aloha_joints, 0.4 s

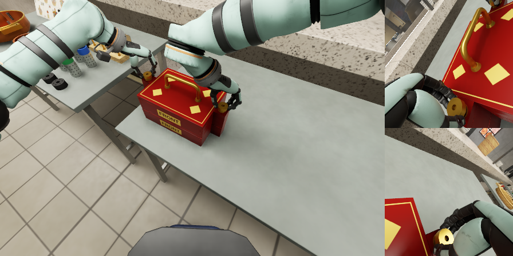R joints 135 27 -117 87 -101 114 -57, 510 -68 138, 0 0 -100, 0 -100 0, 21, tips 13 23 104, 20 55 106, 5 58 105. L joints 83 57 -51 75 121 -80 -5, 647 183 139, 0 0 -100, -50 86 0, 21, tips 14 -23 104, 21 -58 106, 5 -55 105. Torso joints 154. Base. Camera 203 5 473, 56 3 -83, 4 -100 -1
[1.448, 0.991, -0.883, 1.310, 2.108, -1.393, -0.084, 0.26, 0.014, -0.023, 0.104, 0.021, -0.058, 0.106, 0.005, -0.055, 0.105, 2.361, 0.475, -2.038, 1.520, -1.765, 1.982, -1.000, 0.26, 0.013, 0.023, 0.104, 0.020, 0.055, 0.106, 0.005, 0.058, 0.105, 0.154, 0.000, 0.000, 0.000]

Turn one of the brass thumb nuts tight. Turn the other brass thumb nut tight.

[1.578, 0.740, -0.827, 0.763, 2.548, -2.011, -0.697, 0.08, 0.014, -0.026, 0.103, 0.020, -0.056, 0.105, 0.005, -0.054, 0.104, 2.265, 0.429, -2.050, 1.221, -1.572, 2.233, -0.728, 0.09, 0.013, 0.026, 0.103, 0.020, 0.053, 0.105, 0.005, 0.056, 0.104, 0.155, 0.000, 0.000, 0.001]
